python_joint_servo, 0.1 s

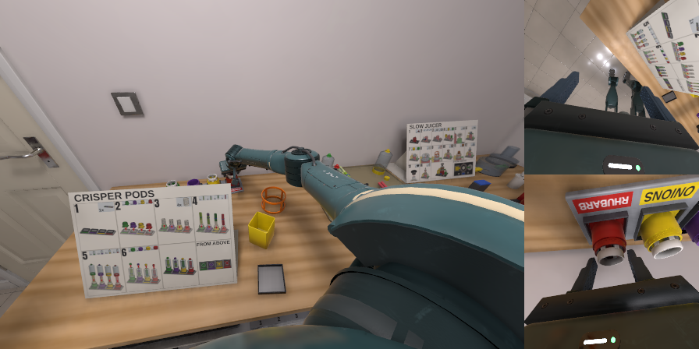R joints 73 33 -87 40 -117 43 -143, 719 -401 78, 57 -18 -80, 30 95 0, 55. L joints 129 42 -111 89 117 -97 43, 473 236 385, 0 0 -100, 0 -100 0, 110. Torso joints 427. Base. Head -41 36. Camera 95 -58 571, 61 -53 -58, -66 -75 0
right.servo_j([1.271, 0.571, -1.510, 0.695, -2.038, 0.748, -2.504])
right.gripper.move(0.055)
left.servo_j([2.244, 0.741, -1.935, 1.550, 2.050, -1.696, 0.748])
left.gripper.move(0.110)
torso.move(0.427)
base.move(0.000, 0.000, 0.000)
head.move(-0.716, 0.625)

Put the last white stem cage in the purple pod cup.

right.servo_j([1.279, 0.580, -1.510, 0.711, -2.039, 0.759, -2.499])
head.move(-0.718, 0.625)
